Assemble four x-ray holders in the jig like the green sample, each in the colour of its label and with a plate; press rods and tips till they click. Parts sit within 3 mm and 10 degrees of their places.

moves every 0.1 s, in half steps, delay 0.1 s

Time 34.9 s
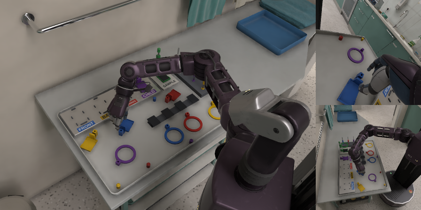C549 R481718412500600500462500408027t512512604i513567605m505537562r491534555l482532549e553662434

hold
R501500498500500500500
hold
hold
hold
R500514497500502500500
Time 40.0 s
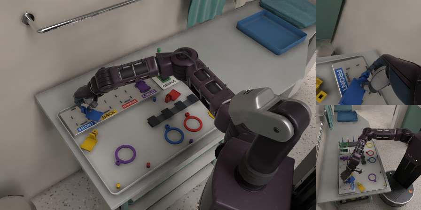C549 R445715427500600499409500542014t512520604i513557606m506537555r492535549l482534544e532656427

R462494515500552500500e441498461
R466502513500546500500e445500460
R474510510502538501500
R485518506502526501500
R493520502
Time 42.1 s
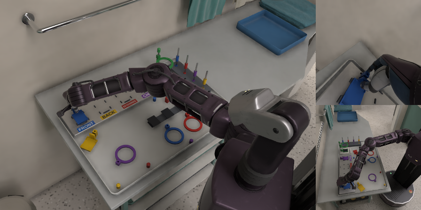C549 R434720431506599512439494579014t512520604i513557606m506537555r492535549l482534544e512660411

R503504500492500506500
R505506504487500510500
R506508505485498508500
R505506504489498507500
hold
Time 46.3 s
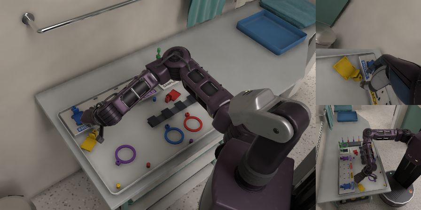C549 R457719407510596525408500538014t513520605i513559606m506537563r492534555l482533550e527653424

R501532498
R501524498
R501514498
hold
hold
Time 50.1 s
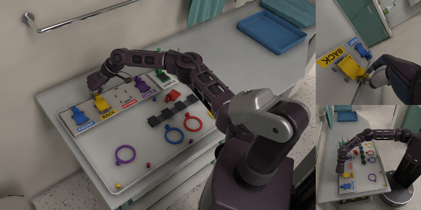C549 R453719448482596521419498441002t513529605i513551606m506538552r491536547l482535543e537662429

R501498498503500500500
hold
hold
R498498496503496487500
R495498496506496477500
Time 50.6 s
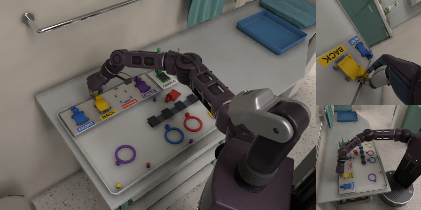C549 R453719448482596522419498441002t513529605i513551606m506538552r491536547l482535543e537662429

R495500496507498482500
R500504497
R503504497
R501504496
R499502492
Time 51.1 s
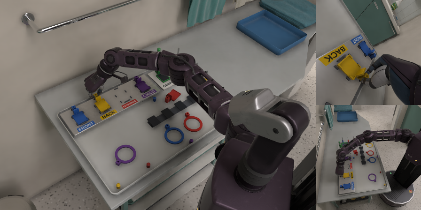C549 R453720448492597525421509440002t513529605i513551606m506538552r491536547l482535543e532661426

R499500492500502500500
R501498493500506500500
R502498491500508500500
R504502495493504505500
R506504499488500508500
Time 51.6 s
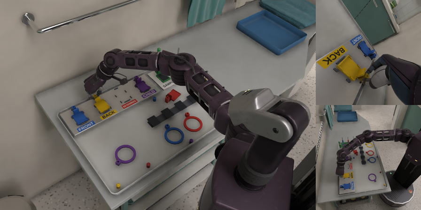C549 R452721447493597525419509443002t511529605i513551606m506538552r491536547l482535543e532661427

R505506504485496508500
R505506504487494510500
R503504503492496506500
hold
hold
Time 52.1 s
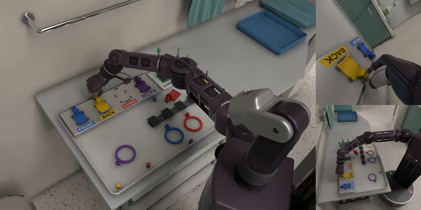C549 R453722448486598514420497440003t512529605i513551606m506538552r491536547l482535543e533665426

Rt502508498i501492498
Rt501503499i501497499
Rt500499500i500501500
Rt500497500i500503500
Rt500495500i499505500
Rt500491499i499508499m500499504r500498502l500498502
Rt500493500i499506500r500498503l500499502
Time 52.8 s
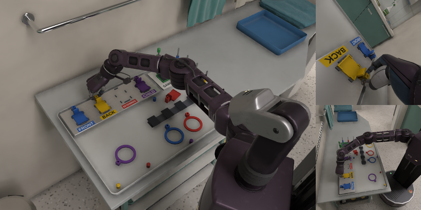C549 R453723448486598514420497440008t512525605i513555606m506538552r491536547l482535543e533666426

Ri500503500m500498506r500498506l500499504
Rt500499500m500499506
Rm499500505l501498503
Rt501501500m499501504r500500502l501499503
hold
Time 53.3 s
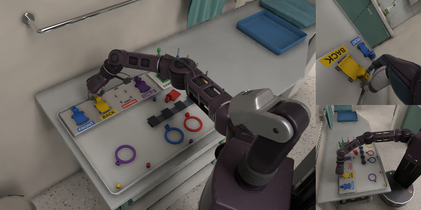C549 R453722448486598514420497440015t512520604i513559606m505536561r491534553l482533548e533666426

Rr500500502
Rt500494500i500505500l500500501
R500488497t500492500i500507500
R503478497
R513466497501500498500
R528460500501498498500
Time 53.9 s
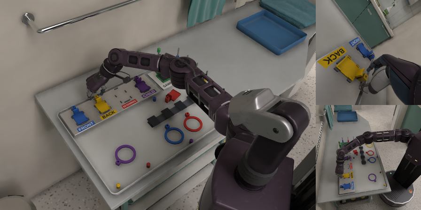C549 R453721448486598515420498440024t513514605i513565606m505537562r491534555l482533550e533665427

R557466503503494497500
R584480505504492498500
R604492506503490500500e601484532
R613498508502488501500
R619504507502486501500
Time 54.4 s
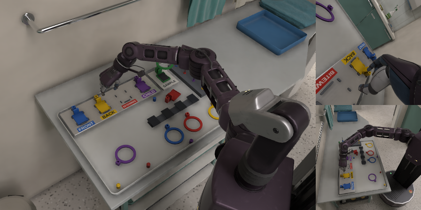C549 R469714449487598517423500436026t513512605i513566606m505537562r491534555l482533550e551659434

R620506509500486500500
R620504509500488500500
R617506509500488500500
R617506509500488500500
R617506509500488500500
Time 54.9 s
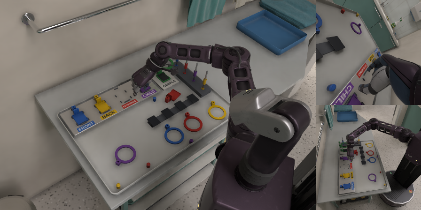C549 R497715452484597517430500429026t513512605i513566606m505537562r491534555l482533550e579658435

R609508507500488500500
R593510507500490500500
R564512504500492500500
R537512502500496500500
hold
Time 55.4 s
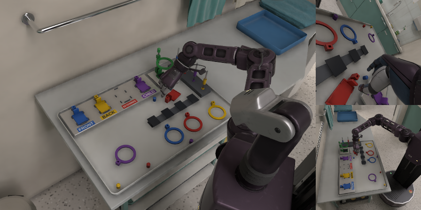C549 R525718454481597515438500422026t513512605i513566606m505537562r491534555l482533550e596655430

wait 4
R498500499
hold
hold
hold
R498516499
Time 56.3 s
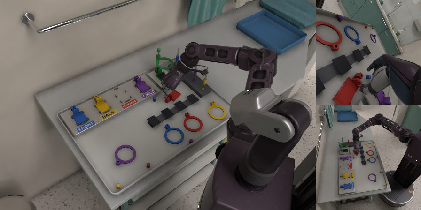C549 R527719455481597515438500422026t513512605i513566606m505537562r491534555l482533550e597655430

R498530499
R500532500
R500524500
R500514497
R500504497
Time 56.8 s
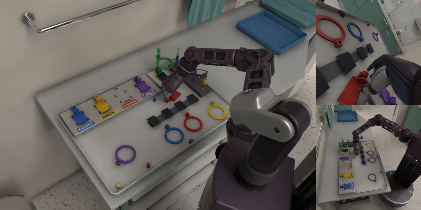C549 R527725455481597515438500422026t513512605i513566606m505537562r491534555l482533550e595656431

hold
hold
Rt500506500i500495500
hold
Rt500506500i500494500
Rt500505500i500494500
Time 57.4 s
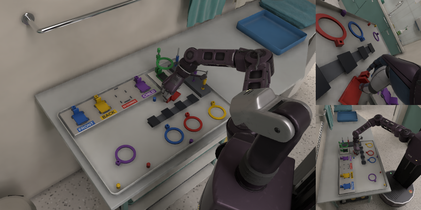C549 R527725455481597515438500422021t513516605i513563606m505537562r491534555l482533550e595656431

Rt500504500i500494500
Rt500504500i500493500
Rt500502499i500496499
Rt500506499i500492498m500500499r500500499l501500499
Rt501508498i501492497m500500497r500500497l501500498
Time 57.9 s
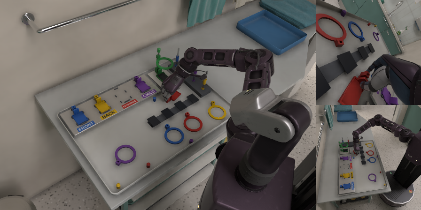C549 R527725455481597515438500422015t513519605i513558606m505537562r491534555l482533550e595656431

Rt501510498i501492498
Rm500500497l501500498
Rm500500497r500500498l500500498
Rt500508498r500500498
R500498497
R500490497m500500497r500500498l500501498
R497478497500502500500
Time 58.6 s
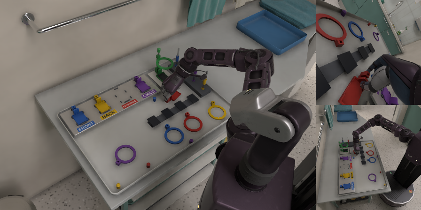C549 R527725455481597515438500422014t513520604i513558605m505537557r491533551l482533546e595656431

R490466500500510500500
R479462501500520500500
R465470502500532500500r500501499l500501499
R452480504500544500500
R445490504500550500500
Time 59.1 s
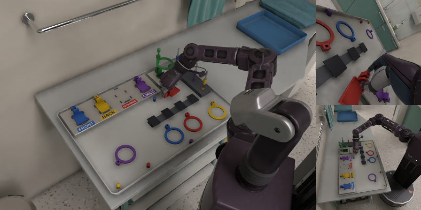C549 R523718455484597517428500431014t512520604i513558605m505537555r492534550l482534545e597655430

R444496505502552501500
R444496505502554501500r500501499
R442496504500554500500
R443496502500552500500
R448498503502548501500
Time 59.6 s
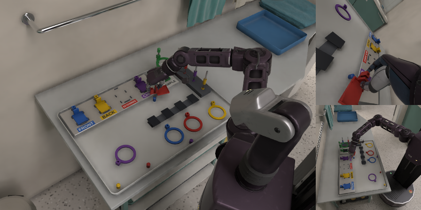C549 R509717457494597523404501471014t512520604i513558605m505537555r492535548l482535544e592656432

R461498504502538501500
R475498502502526501500
R487498500
R497498497500504500500
hold
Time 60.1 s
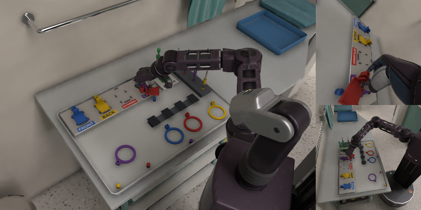C549 R500717458500597524400500500014t512520604i513558605m505537555r492535548l482535544e586658434

R500500497
R500498497
R500490497e500490500
R498472499e500474500
R498456499e500460500
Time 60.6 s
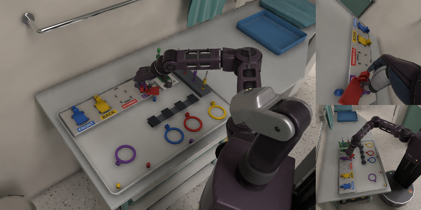C549 R500715458500597524400500500014t512520604i513558605m505537555r492535548l482535544e586657434

R500448497e503454500
R500446497e503454500
R500454497e503456500
R501460498e500458500
R501470498e500460500
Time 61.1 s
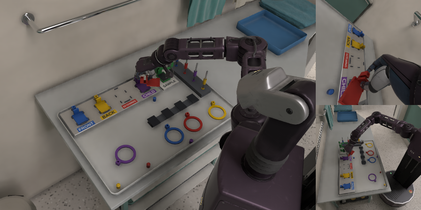C549 R500702458500597524400500500014t512520604i513558605m505537555r492535548l482535544e586646434

hold
hold
hold
hold
hold
R491502498500508500500
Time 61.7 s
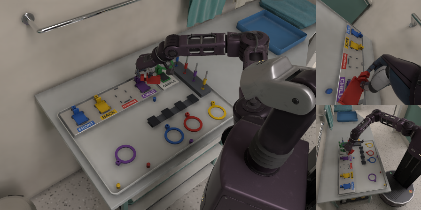C549 R500700458500597524400500500014t512520604i513558605m505537555r492535548l482535544e586641434

R482506500500516500500
R467514502500528500500
R456520503502540501500
R446524505502548501500
R445526506502552501500
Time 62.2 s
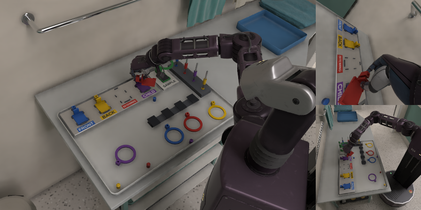C549 R495703459505597523402500519014t512520604i513558605m505537555r492535548l482535544e579643435

R444526505500552500500
R446526505501552498500
R446526505501552498500
R448528506502550501500
R456532503500542500500
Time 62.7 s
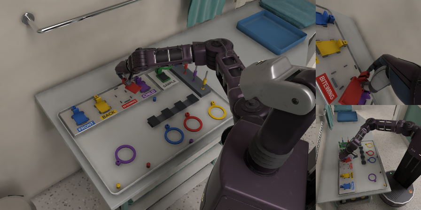C549 R481710461515597518421500562014t512520604i513558605m505537555r492535548l482535544e558651434

R467534502500530500500
R483530502500518500500
R494522501
R500510497
hold
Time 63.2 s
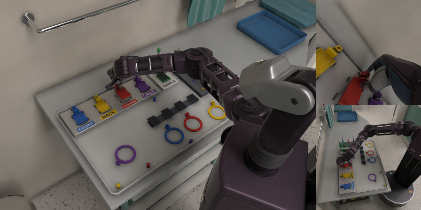C549 R473718462519597514438501579014t512520604i513558605m505537555r492535548l482535544e545657430

hold
R501500498
R501500498501500498500
R500500497515502492500
R500502497527502486500
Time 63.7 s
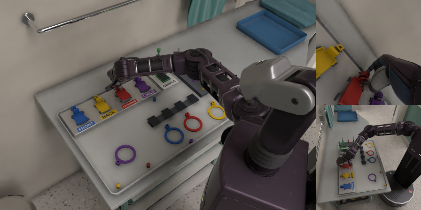C549 R473719462520597515438500579014t512520604i513558605m505537555r492535548l482535544e545657430

R499504494520500488500
R501506496
R501506498
R500504497
R499500494
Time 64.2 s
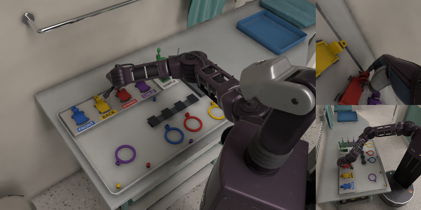C549 R473721462526593526438495579014t512520604i513558605m505537555r492535548l482535544e541659428

R499498492500502500500t502508498
R499498492
R501500493500502500500
R503502497493502505500
R504504501488500508500
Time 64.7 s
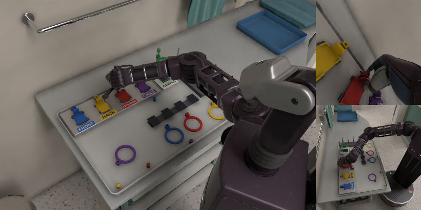C549 R473721461526593525439496579014t513521604i513558606m505537555r492535548l482535544e541659428

R505506504487500510500e515492507
R505504504487498510500
hold
R501500498
hold
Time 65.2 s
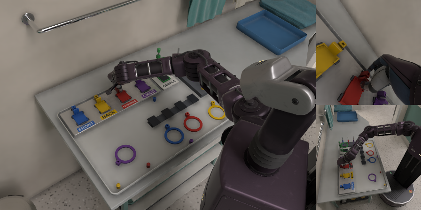C549 R474722462519597516439499579014t513521604i513558606m505537555r492535548l482535544e544658429

hold
Rt501506499i501493498
Rt500502500i500498500
Rt500499500i500501500
Rt500497500i500503500
Rt500495500i500505500
Rt500492500i500509500m500500503r500499503l500500501
Rt500494500i500506500m500500505l501498503
